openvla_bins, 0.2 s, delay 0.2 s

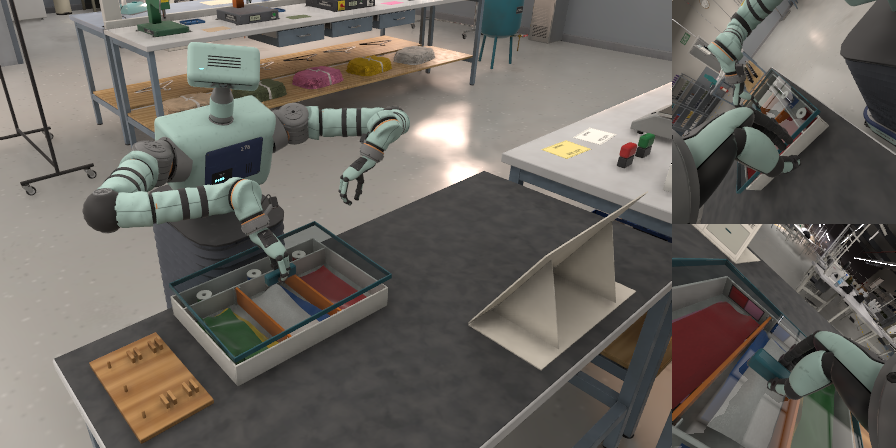R -129 115 1318, 9 82 56, 60 40 -69, 13, tips 12 25 105, 17 51 106, 4 52 105. L 42 -68 1499, 0 87 50, 78 -31 54, 17, tips 12 -24 104, 18 -54 105, 3 -55 105. Base. Camera 856, 0 -87 -50

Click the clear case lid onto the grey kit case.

127 132 126 127 125 128 1 128 128 128 128 128 128 128 128 128 128 128 128 128 128 128 55 128 128 128 128 128 128 128 128 128 128 128 128
